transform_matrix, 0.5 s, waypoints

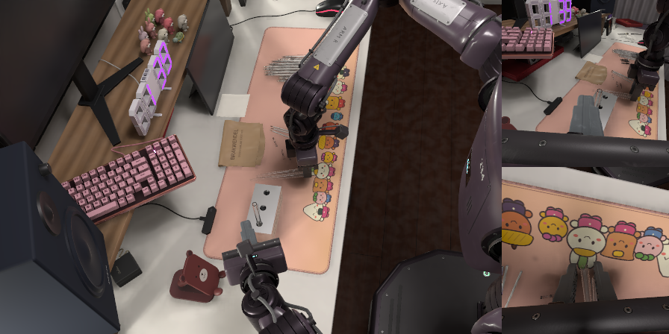R 465 -175 765, 0 0 -100, -28 96 0, 22. L 536 93 935, 41 -85 -34, -90 -43 0, 0. Base. Camera 309 517 1837, 23 -52 -82, -97 -22 -13
right matrix: -0.960 -0.281 -0.001 0.465 -0.281 0.960 -0.002 -0.175 0.001 -0.002 -1.000 0.765; gripper: 0.022
left matrix: 0.148 -0.902 0.406 0.536 -0.308 -0.432 -0.847 0.093 0.940 0.000 -0.342 0.935; gripper: 0.000
base: 0.000 0.000 0.000

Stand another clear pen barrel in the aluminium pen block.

right matrix: -0.960 -0.280 0.001 0.465 -0.280 0.960 -0.004 -0.175 0.000 -0.004 -1.000 0.764; gripper: 0.009
left matrix: 0.148 -0.902 0.406 0.536 -0.309 -0.432 -0.847 0.092 0.940 0.000 -0.342 0.935
